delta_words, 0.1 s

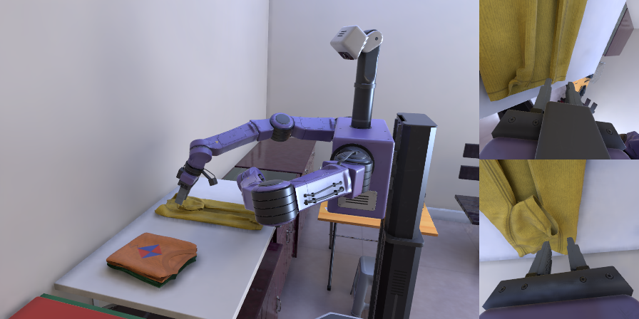R -217 542 1226, -39 91 12, -22 4 -98, 32. L 82 554 1189, 21 71 67, 21 -71 68, 30. Base. Camera 610, 0 30 95, 100 0 0

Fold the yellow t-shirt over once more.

R right 5 up 23 near 3 tipaway 0 L left 4 up 17 near 13 tipaway 0 B500500500
